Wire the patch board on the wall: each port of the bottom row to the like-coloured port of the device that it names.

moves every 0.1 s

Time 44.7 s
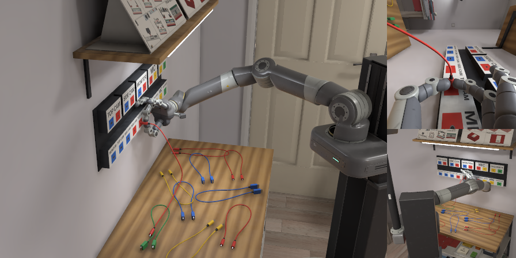C525 R457689664453497412496400505003t500485658i530595676m500512662r470574678e578652709

R493500503
hold
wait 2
R497500502500499499500t500505497m500491495
R500500500t500499500m500499500
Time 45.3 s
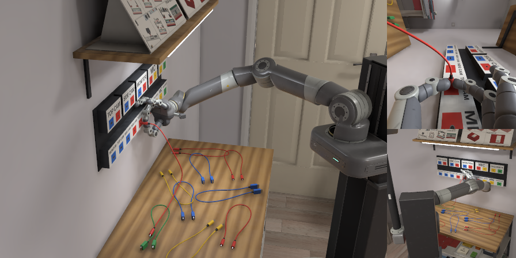C525 R457689664453497412496400505004t500485658i530595676m500512662r470574678e578652710

R501500499t500498500m500501500
Rt500497500m500503500
R501500499502499499500t500496500m500504500
R501500499505499499500t500493500i500509496m500509499r500511498
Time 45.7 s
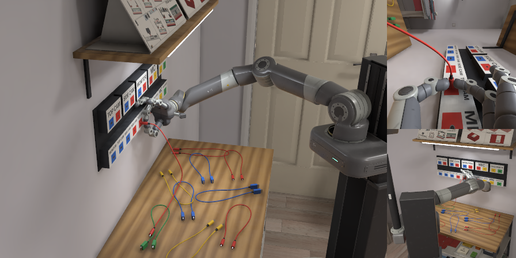C525 R457689664453498412496400505007t500483658i530595676m500514662r470574678e578650710

R504499498509500499500t500496500i500519490r500530493
R506498497514500499500i500523486m500504499r500535489
R508498498517500498500i500519487m500500499r500531486
R507496497517499498500m500498499r500522489
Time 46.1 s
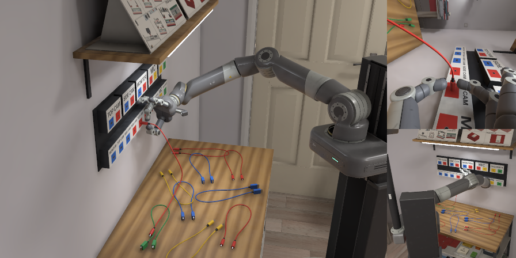C525 R459690664453517413493401485019t500479658i530616664m500521661r470598674e581639709

R507495496517499499500i500508494r500528482
R506494495516498499500r500525484
R505493496512498500500i500503497r500526480
R503492496508499501500r500527478
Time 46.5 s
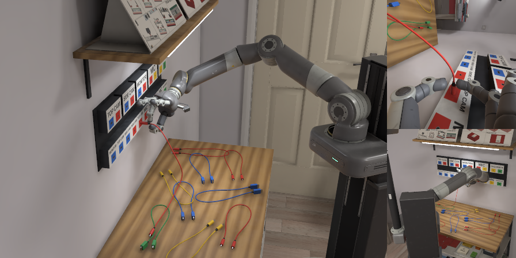C525 R462690662456536418490407464017t500479658i530623659m500519661r470610669e582626705

Ri500502498r500524479
Ri500504496r500506495
Rr500497503
Rr500494506
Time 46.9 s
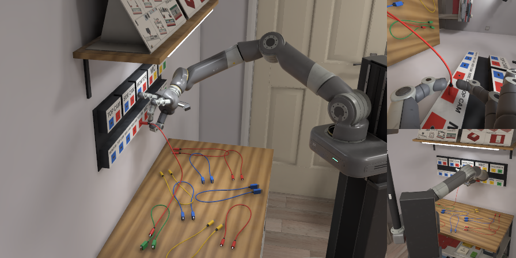C525 R462689662455539419491408461017t500479658i530622660m500519661r470629652e583624704

hold
Ri500503497
Rt500505500m500494500
Rr500499501
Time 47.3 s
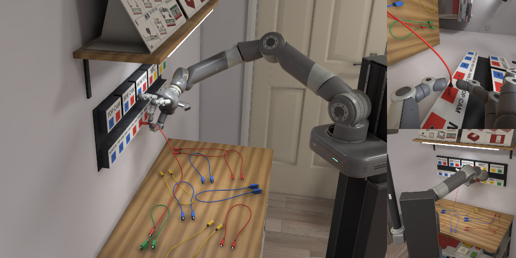C525 R462689662455539419491408461016t500479658i530621660m500519660r470626656e583624704

hold
Rt500504500m500494500
Rt500504500m500494500
hold
